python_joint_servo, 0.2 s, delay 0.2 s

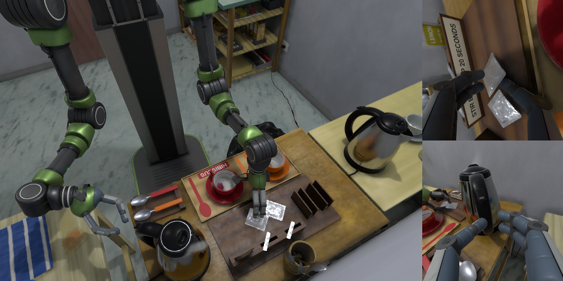R joints 24 1 101 80 -108 20, 552 -190 171, 73 61 -30, 64 -77 0, 18, tips 0 -18 145, 12 17 147, -12 17 146. L joints 6 7 95 2 -97 -23, 606 227 35, 67 -22 -71, -67 22 -71, 25, tips 0 20 145, 12 -21 147, -12 -21 146. Torso joints 576. Base. Camera 871 -9 865, -58 18 -80, 33 94 -3
right.servo_j([0.426, 0.017, 1.761, 1.397, -1.880, 0.347])
right.gripper.move(0.018)
right.move_thumb(0.000, -0.018, 0.145)
right.move_index(0.012, 0.017, 0.147)
right.move_middle(-0.012, 0.017, 0.146)
left.servo_j([0.097, 0.116, 1.663, 0.040, -1.697, -0.409])
left.gripper.move(0.025)
left.move_thumb(0.000, 0.020, 0.145)
left.move_index(0.012, -0.021, 0.147)
left.move_middle(-0.012, -0.021, 0.146)
torso.move(0.576)
base.move(0.000, 0.000, 0.000)

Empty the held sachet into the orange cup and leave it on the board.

right.gripper.move(0.017)
right.move_middle(-0.012, 0.016, 0.146)
left.servo_j([0.105, 0.099, 1.712, 0.041, -1.729, -0.415])
left.gripper.move(0.030)
left.move_thumb(0.000, 0.025, 0.146)
